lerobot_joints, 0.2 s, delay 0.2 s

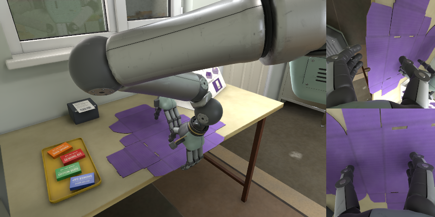R joints 86 -2 -124 58 -58 13 -13, 590 -12 31, 0 0 -100, -98 20 0, 126, tips 0 -75 145, 23 74 147, 0 74 147, -23 74 147. L joints 77 37 -119 129 -56 -59 -21, 400 132 55, 46 -8 -88, 86 -18 47, 89, tips 0 55 145, 23 -52 147, 0 -52 147, -23 -52 147. Torso joints 768. Base. Camera 35 621 544, 59 -66 -46, -75 -66 -2
{"right_j1.pos": 85.6, "right_j2.pos": -2.3, "right_j3.pos": -124.1, "right_j4.pos": 58.4, "right_j5.pos": -58.1, "right_j6.pos": 12.9, "right_j7.pos": -12.8, "right_grip.pos": 100, "right_thumb_x.pos": 0.0, "right_thumb_y.pos": -75.3, "right_thumb_z.pos": 144.8, "right_index_x.pos": 23.0, "right_index_y.pos": 73.7, "right_index_z.pos": 146.7, "right_middle_x.pos": 0.0, "right_middle_y.pos": 73.6, "right_middle_z.pos": 146.7, "right_ring_x.pos": -23.0, "right_ring_y.pos": 73.6, "right_ring_z.pos": 146.7, "left_j1.pos": 76.6, "left_j2.pos": 37.0, "left_j3.pos": -119.2, "left_j4.pos": 129.2, "left_j5.pos": -55.5, "left_j6.pos": -58.8, "left_j7.pos": -20.9, "left_grip.pos": 71, "left_thumb_x.pos": 0.0, "left_thumb_y.pos": 54.6, "left_thumb_z.pos": 145.0, "left_index_x.pos": 23.0, "left_index_y.pos": -52.1, "left_index_z.pos": 146.6, "left_middle_x.pos": 0.0, "left_middle_y.pos": -52.1, "left_middle_z.pos": 146.6, "left_ring_x.pos": -23.0, "left_ring_y.pos": -52.1, "left_ring_z.pos": 146.6, "t1.pos": 768.4, "forward.pos": 0.0, "left.pos": 0.0, "turn_left.pos": 0.0}

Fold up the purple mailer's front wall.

{"right_j1.pos": 84.8, "right_j2.pos": -3.0, "right_j3.pos": -124.7, "right_j4.pos": 56.6, "right_j5.pos": -57.7, "right_j6.pos": 13.3, "right_j7.pos": -13.5, "right_grip.pos": 100, "right_thumb_x.pos": 0.0, "right_thumb_y.pos": -75.8, "right_thumb_z.pos": 145.5, "right_index_x.pos": 23.0, "right_index_y.pos": 73.6, "right_index_z.pos": 146.8, "right_middle_x.pos": 0.0, "right_middle_y.pos": 73.6, "right_middle_z.pos": 146.8, "right_ring_x.pos": -23.0, "right_ring_y.pos": 73.6, "right_ring_z.pos": 146.8, "left_j1.pos": 76.1, "left_j2.pos": 38.2, "left_j3.pos": -120.6, "left_j4.pos": 128.1, "left_j5.pos": -50.0, "left_j6.pos": -58.8, "left_j7.pos": -26.8, "left_grip.pos": 64, "left_thumb_x.pos": 0.0, "left_thumb_y.pos": 46.7, "left_thumb_z.pos": 145.0, "left_index_x.pos": 23.0, "left_index_y.pos": -48.5, "left_index_z.pos": 146.6, "left_middle_x.pos": 0.0, "left_middle_y.pos": -48.5, "left_middle_z.pos": 146.6, "left_ring_x.pos": -23.0, "left_ring_y.pos": -48.5, "left_ring_z.pos": 146.6, "t1.pos": 768.3, "forward.pos": 0.0, "left.pos": 0.0, "turn_left.pos": 0.0}
